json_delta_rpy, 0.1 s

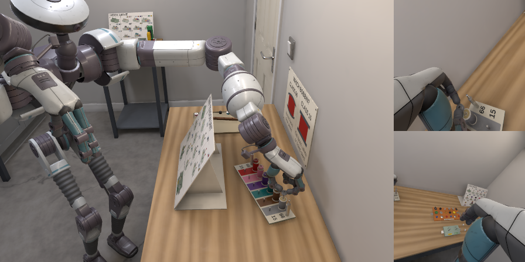R 637 -292 1269, 0 0 -100, 100 0 0, 119, tips 21 -14 152, 30 130 154, 6 130 155. L 933 239 883, 5 1 -100, -97 -24 -5, 3, tips 24 -41 133, 27 -74 136, 9 -54 84. Base. Camera 1231 -547 1643, -56 64 -53, 77 64 -4

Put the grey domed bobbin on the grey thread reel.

{"left": {"grip": 0.00}}
